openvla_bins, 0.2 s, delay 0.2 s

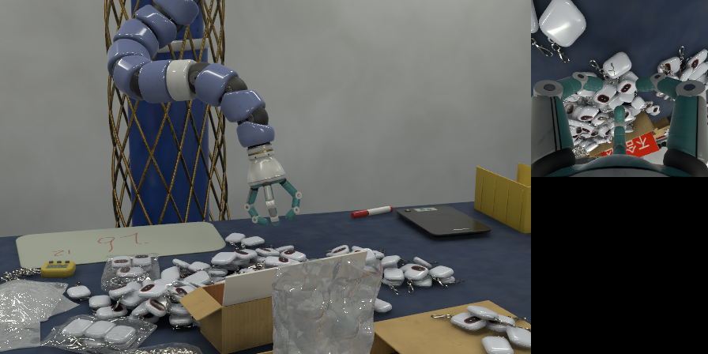R 26 104 1564, 23 97 3, 81 -18 -56, 50, tips 0 -33 134, 28 16 135, -29 17 135. Camera 1323, 1 -97 -25

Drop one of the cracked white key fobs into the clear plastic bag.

129 128 129 128 128 128 91 128 128 128 128 128 128 128 128 128
